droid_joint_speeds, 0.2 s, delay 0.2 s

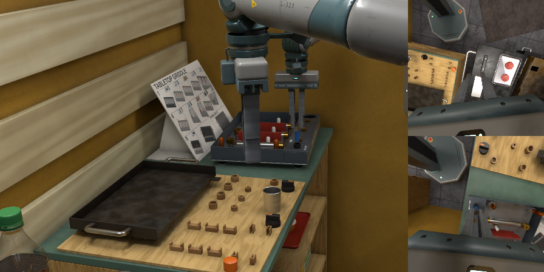R joints 62 95 -75 140 -99 80 -26, 324 -453 998, 0 0 -100, 95 -31 0, 12. L joints 113 56 -98 110 106 -97 54, 542 328 1199, 0 0 -100, 0 100 0, 28. Torso joints 795. Base. Camera 629 1234 1528, -1 -95 -31, -100 3 -6

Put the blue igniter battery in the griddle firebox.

[-0.05, -0.01, -0.04, -0.01, -0.07, -0.06, 0.01, 1.00, 0.00, 0.00, 0.00, 0.00, 0.00, 0.00, 0.00, 0.78, 0.000, 0.000, 0.000, 0.00]
